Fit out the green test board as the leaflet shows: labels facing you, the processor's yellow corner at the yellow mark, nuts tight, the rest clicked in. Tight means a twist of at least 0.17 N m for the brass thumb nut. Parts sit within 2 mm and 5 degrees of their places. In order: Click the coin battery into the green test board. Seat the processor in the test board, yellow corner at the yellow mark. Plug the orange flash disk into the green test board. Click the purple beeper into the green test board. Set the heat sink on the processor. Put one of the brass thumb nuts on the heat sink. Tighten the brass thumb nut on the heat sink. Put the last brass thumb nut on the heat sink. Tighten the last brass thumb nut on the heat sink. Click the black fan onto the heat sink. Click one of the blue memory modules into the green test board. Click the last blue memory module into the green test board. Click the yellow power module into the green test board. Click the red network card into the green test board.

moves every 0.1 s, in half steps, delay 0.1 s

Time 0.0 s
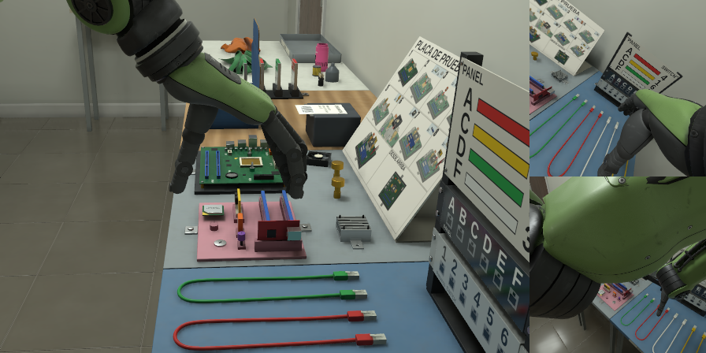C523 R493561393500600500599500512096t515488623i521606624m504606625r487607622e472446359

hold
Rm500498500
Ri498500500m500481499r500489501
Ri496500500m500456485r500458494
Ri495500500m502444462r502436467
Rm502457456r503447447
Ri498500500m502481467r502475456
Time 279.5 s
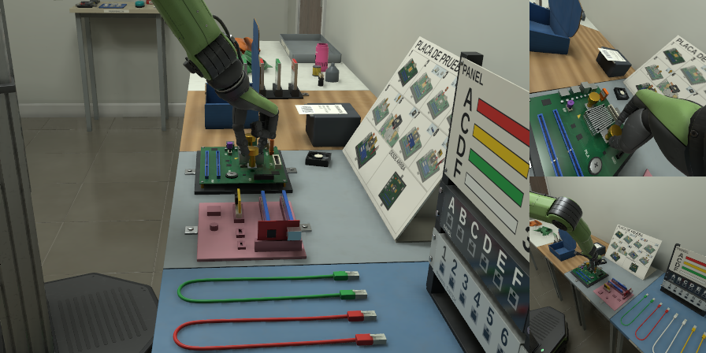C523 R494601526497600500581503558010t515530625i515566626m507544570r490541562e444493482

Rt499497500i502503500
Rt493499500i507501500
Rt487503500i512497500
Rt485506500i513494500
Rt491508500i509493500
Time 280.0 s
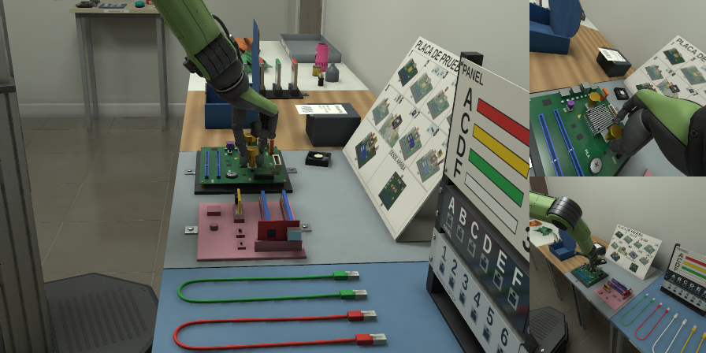C523 R494601527496600500581503558012t506528624i524568626m507544570r490541562e444493482

Rt500510500i502491499
Rt508513499i495487497
Rt511514498i493486496
Rt511508499i494490497
Rt512508499
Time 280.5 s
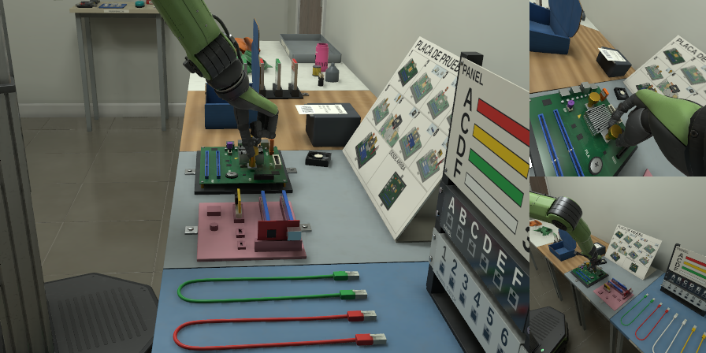C523 R494600527496600500581503558000t502537625i528559626m507544570r490541562e444493482

Rt512508498i494490496
Rt512509497i494490496
Rt513510496i494489495
Ri494489496
Rt512513495
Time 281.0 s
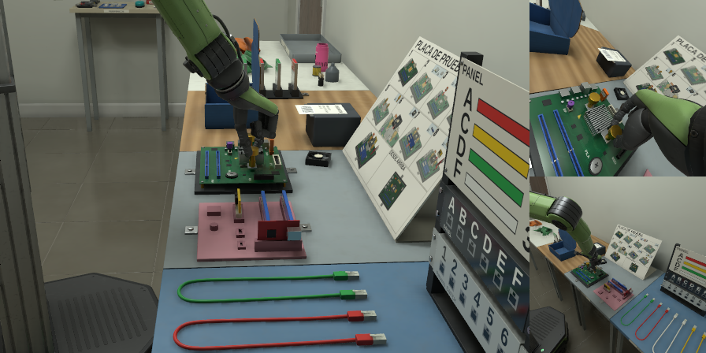C523 R494600527496600500581503558006t508533625i522563626m507544570r490541562e444493482

Ri496487495
Rt508515495i498486496
Rt502499500i497501500
Rt500496500i499504500
Rt499495500i500504500
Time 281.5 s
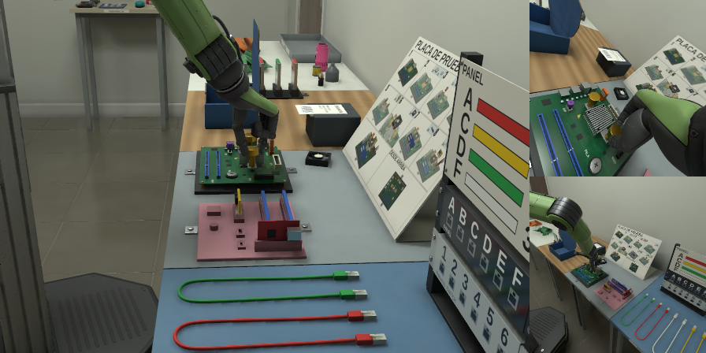C523 R494601526497600500581503558010t515530625i515566626m507544570r490541562e444493482

Rt495497500i505502500
Rt489501500i510499500
Rt486506500i514495500
Rt488507500i512494500
Rt496509499i505492499
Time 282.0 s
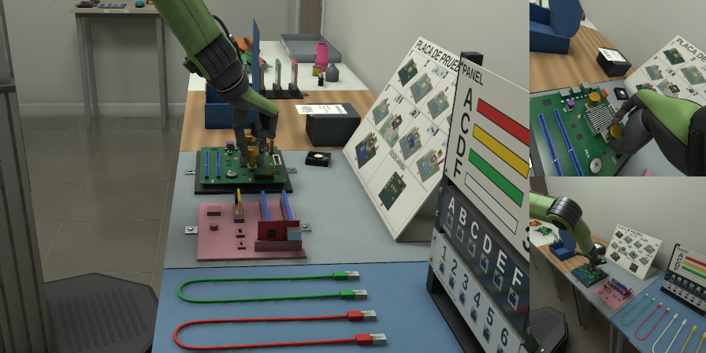C523 R494600527496600500581503558010t503530625i527566626m507544570r490541562e444493482

Rt505512499i497489498
Rt510514498i492486496
Rt512509499
Ri495490497
Rt512508498i495490496
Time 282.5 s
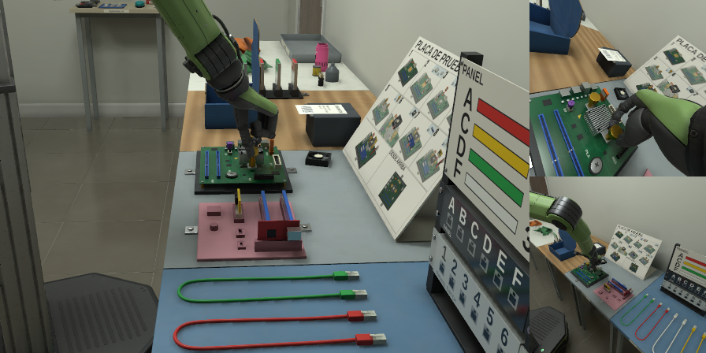C523 R494600527496600500581503558001t503536625i527560626m507544570r490541562e444493482

Rt512509497i495490496
Rt512510497i494490496
Rt512511496i494489496
Rt511513496i494488496
Rt511514495
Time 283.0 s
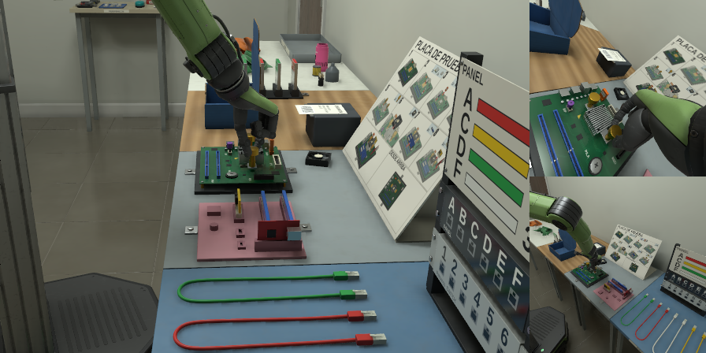C523 R494600527497600500581503558007t509532625i521564626m507544570r490541562e444493482

Ri498486496
Rt503500499i498501499
Rt501497499i498503499
Rt500496500i499505500
Rt497497500i502503500
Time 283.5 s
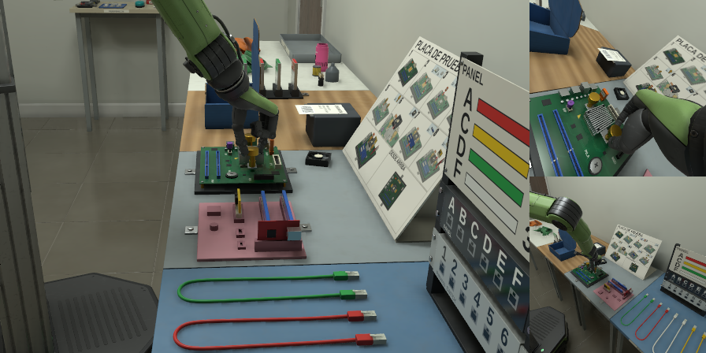C523 R494601527497600500581503558012t515529624i515567626m507544570r490541562e444493482

Rt492499500i508500500
Rt487504500i513496500
Rt486507500i513493500
Rt492508500i507493500
Rt501511499i499490498
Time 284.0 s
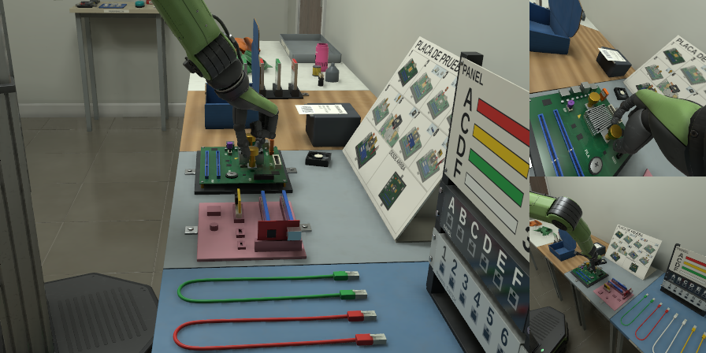C523 R494600527496600500581503558008t500531625i529564626m507544570r490541562e444493482

Rt509513499i494487497
Rt511513498i493486496
Rt512508499i495490497
hold
Rt512508498i495490496
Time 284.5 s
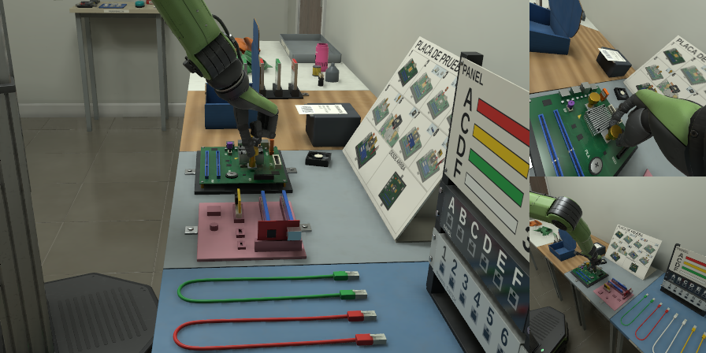C523 R494600527496600500581503558000t503536624i527560626m507544570r490541562e444493482

Rt512509497i494490496
Rt512510497i494490496
Rt512511496i495489495
Rt511512496i495488496
Rt510513496
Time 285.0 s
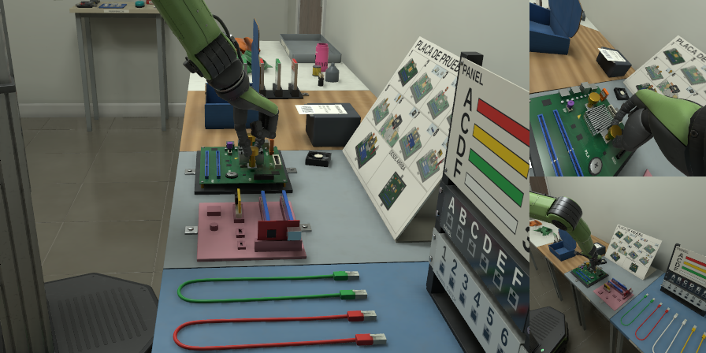C523 R494600527497600500581503558006t509532625i521564626m507544570r490541562e444493482

Rt509514496
Rt503511497i500490497
Rt500501499i500498499
Rt499495500i500504500
Ri500504500
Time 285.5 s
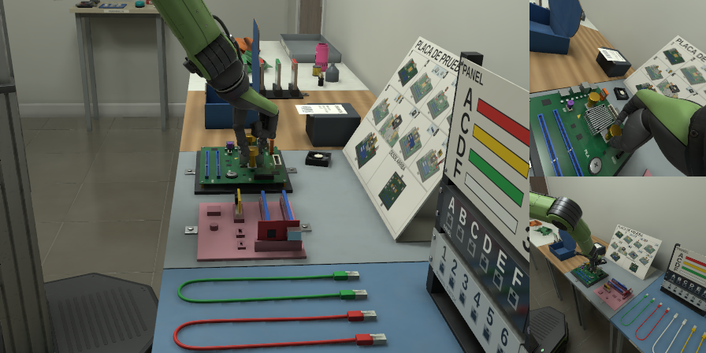C523 R494601526497600500581503558010t512530625i517566626m507544570r490541562e444493482

Rt501497500i499503500
Rt502498500
Rt503499500i498501500
Rt499500500i501500500
Rt500499500i499500500m500500502r500500501
Rt501499500m499500505r500499504
hold
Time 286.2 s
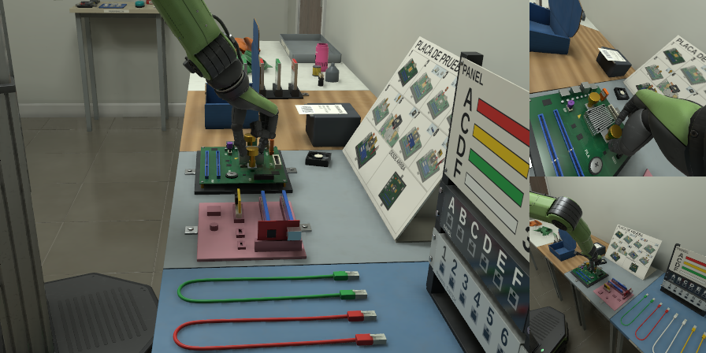C523 R494600527496600500581503558016t513526625i516569626m507544571r490541562e444493482

Rt502506500i500493500
Rm500500501
Ri500492500
Ri500497499
Rt500505498i501491497m500500499
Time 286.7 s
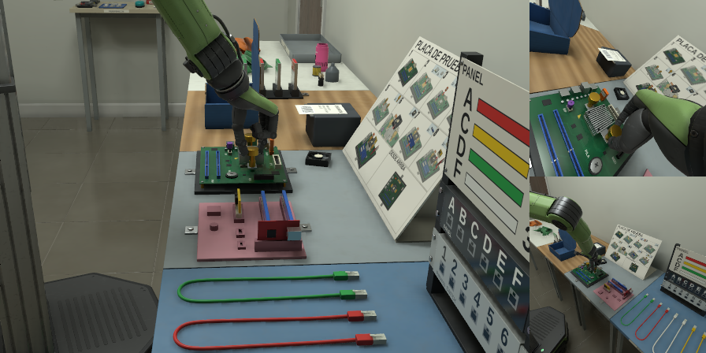C523 R494600527496600500581503558010t515529625i515566626m506544574r490540566e444493482

Rt501510497i502487496m500500497r500500497
Rt501514496i502483495
Rm500500497r500500497
Rm500500497r500500497
Rm500500497
Rm500500497r500500497
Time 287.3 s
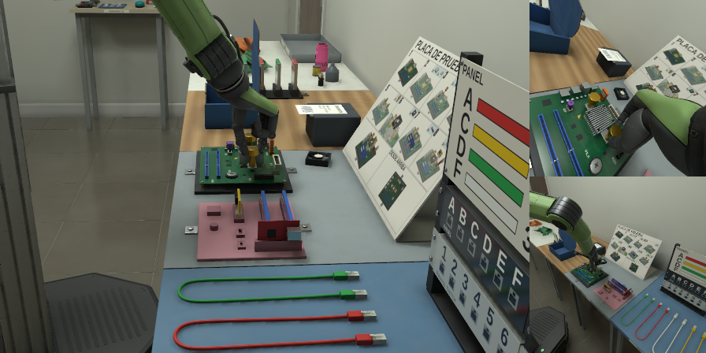C523 R494600527496600500581503558009t515531624i515565626m506544569r490540561e444493482

hold
Rm500500497r500501497
hold
hold
Rm500500497r500501498
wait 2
